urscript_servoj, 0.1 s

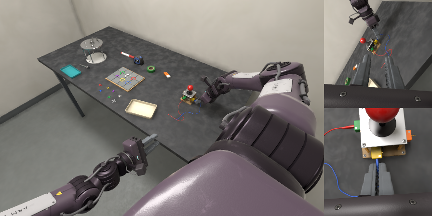R joints 5 78 -46 54 -20 26 -111, 393 -687 31, 51 4 -86, 9 -100 0, 3. L joints 72 5 -126 91 22 -1 -170, 337 -273 183, 0 -97 -26, -48 23 -85, 22. Torso joints 828. Camera 108 -62 736, 44 -48 -76, -74 -67 0
servoj([0.0873, 1.3645, -0.8033, 0.9383, -0.3485, 0.4541, -1.9456]) # right
rq_move(248) # right
servoj([1.2644, 0.0798, -2.1945, 1.5856, 0.3763, -0.0104, -2.9717]) # left
rq_move(205) # left
set_torso([0.828])

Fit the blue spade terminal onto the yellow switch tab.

servoj([0.0933, 1.3640, -0.8053, 0.9384, -0.3550, 0.4493, -1.9487]) # right
rq_move(195) # right
servoj([1.2643, 0.0810, -2.1943, 1.5845, 0.3766, -0.0097, -2.9711]) # left
